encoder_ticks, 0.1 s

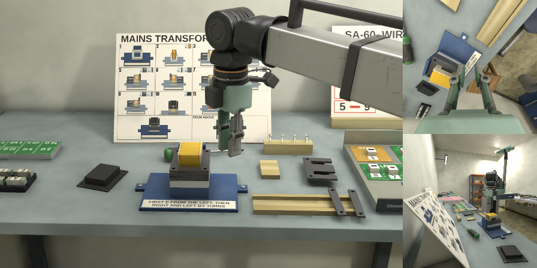R joints 44 95 126 126 0 -94 102, 561 -492 128, 0 0 -100, -56 83 0, 22. Torso joints 608. Base. Camera 566 285 505, 6 -91 -41, -100 -6 -2
2548,3125,126,126,2050,973,3206,22,608,0,0,2048

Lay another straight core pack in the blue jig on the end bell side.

2586,3109,90,90,2051,988,2941,22,608,0,0,2048
